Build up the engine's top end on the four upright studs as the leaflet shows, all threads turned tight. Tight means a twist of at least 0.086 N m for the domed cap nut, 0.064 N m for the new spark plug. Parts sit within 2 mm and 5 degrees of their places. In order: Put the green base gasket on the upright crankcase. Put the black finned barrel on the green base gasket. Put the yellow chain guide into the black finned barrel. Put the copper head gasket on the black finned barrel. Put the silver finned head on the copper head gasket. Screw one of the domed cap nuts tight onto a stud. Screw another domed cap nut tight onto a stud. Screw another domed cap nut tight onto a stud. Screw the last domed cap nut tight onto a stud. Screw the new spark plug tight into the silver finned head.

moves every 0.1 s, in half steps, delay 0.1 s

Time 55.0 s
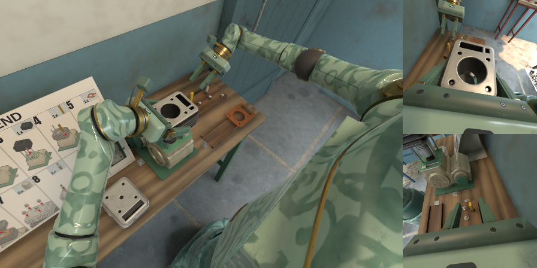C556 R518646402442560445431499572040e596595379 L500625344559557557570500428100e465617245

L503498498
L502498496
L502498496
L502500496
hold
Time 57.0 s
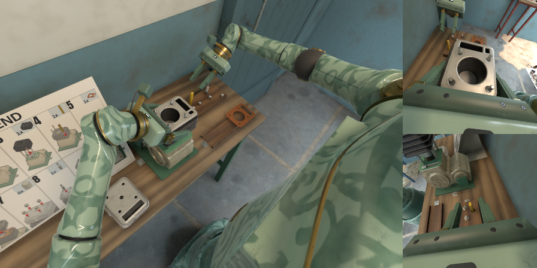C556 R518646402442560445431499572040e596595379 L500630344559557557570500428100e466618243

L503500498
L503500498
L502500496
L502500496
L503500498
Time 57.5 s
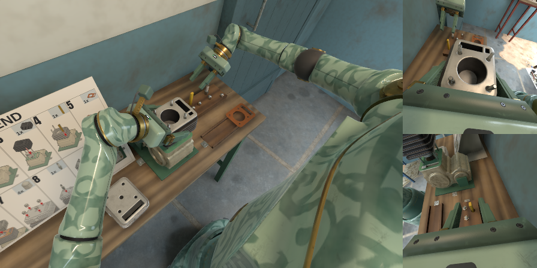C556 R518646402442560445431499572040e596595379 L500631344559557557570499428100e467618243

L503498498
L503498498
L503500498
hold
L503496498
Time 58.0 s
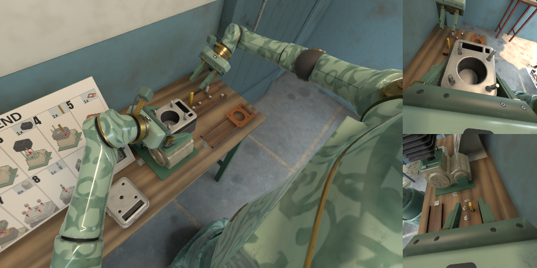C556 R518646402442560445431499572040e596595379 L500633344559557557570499428100e467619243

hold
hold
hold
hold
hold
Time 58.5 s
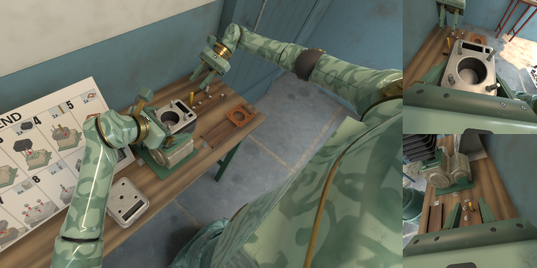C556 R517646402442560445431499572040e596595379 L500633344559557557570499428100e467619243

hold
hold
hold
hold
hold
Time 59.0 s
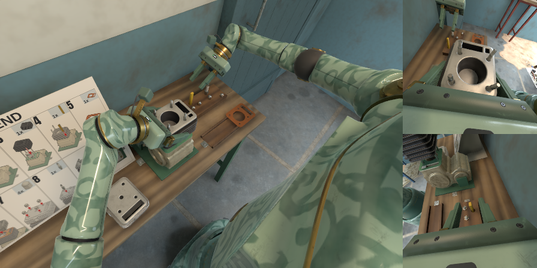C556 R517646402442560445431499572040e596595379 L500633344559557557570499428100e467619243

hold
hold
hold
hold
hold
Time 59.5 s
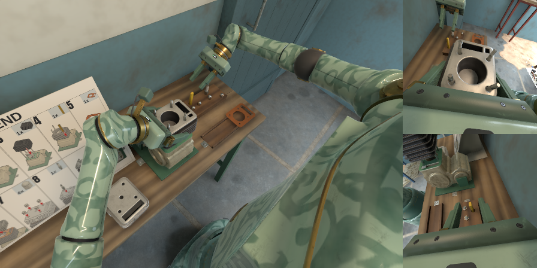C556 R517646402442560445431499572040e596595379 L500633344559557557570499428100e467619243

hold
hold
hold
hold
hold
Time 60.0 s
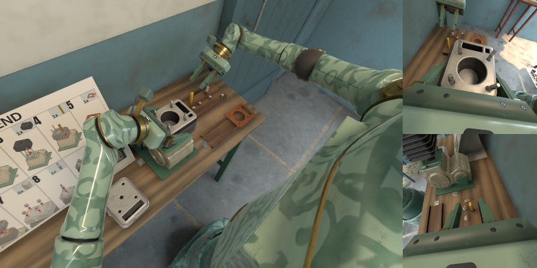C556 R517646402442560445431499572040e596595379 L500633344559557557570499428100e467619243

hold
hold
hold
hold
hold
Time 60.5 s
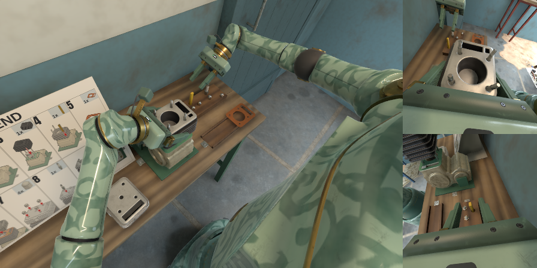C556 R517646402442560445431499572040e596595379 L500633344559557557570499428100e467619243

hold
hold
hold
hold
hold
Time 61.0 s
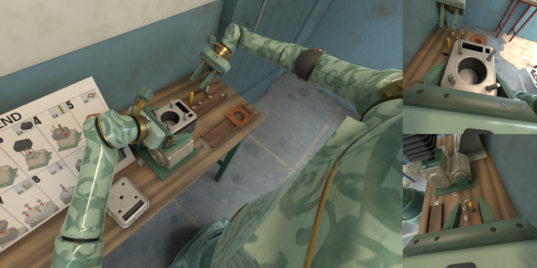C556 R517646402442560445431499572040e596595379 L500633344559557557570499428100e467619243

hold
hold
hold
hold
hold
